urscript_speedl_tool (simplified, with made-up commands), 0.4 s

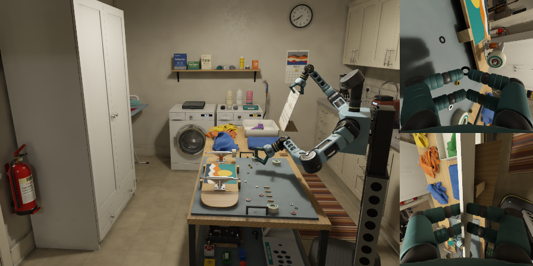R 726 327 2299, -43 90 8, 89 44 -16, 0, tips 19 -7 107, 19 6 108, -19 6 108, -19 -7 108. L 339 654 1762, -83 54 14, -47 -82 33, 4, tips 19 9 110, 19 -12 110, -19 -7 107, -19 6 107. Base. Camera 738, 0 26 96, 100 1 0

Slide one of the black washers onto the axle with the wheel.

right: speedl(in_tool([0.000, 0.000, 0.000, 0.00, 0.00, 0.00]), a=5)
right: rq_move(255)
right: set_thumb([0.000, 0.000, 0.000])
right: set_index([0.000, 0.000, 0.000])
right: set_middle([0.000, 0.000, 0.000])
right: set_ring([0.000, 0.000, 0.000])
left: speedl(in_tool([-0.019, 0.056, 0.059, -0.43, 0.14, -0.08]), a=5)
left: rq_move(255)
left: set_thumb([0.000, 0.000, 0.000])
left: set_index([0.000, 0.000, 0.000])
left: set_middle([0.000, 0.000, 0.000])
left: set_ring([0.000, 0.000, 0.000])
set_base([0.000, 0.000, 0.000])
